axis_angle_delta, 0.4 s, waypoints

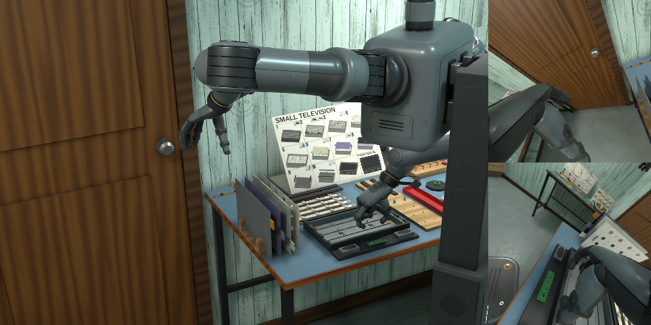R 227 -185 66, 0 0 -100, 64 77 0, 34, tips 17 12 111, 27 80 112, 6 44 74, -13 40 66. L 529 199 402, 0 1 -100, -100 0 0, 96, tips 17 13 122, 29 -106 123, 6 -107 125, -18 -107 121. Base. Camera -432 1310 968, 56 -73 -39, -81 -59 -5

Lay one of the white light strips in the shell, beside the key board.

right position: 5.3 -2.9 1.3; rotation: -0.43 0.19 0.88 0.8; gripper: 1.9; thumb: 0.0 0.9 -0.3; index: 0.0 -0.7 -0.3; middle: 0.0 0.0 0.0; ring: 0.0 0.0 0.0
left position: 0.0 0.0 -0.1; rotation: -0.97 0.19 0.16 0.4
base: 0.1 0.0 0.0
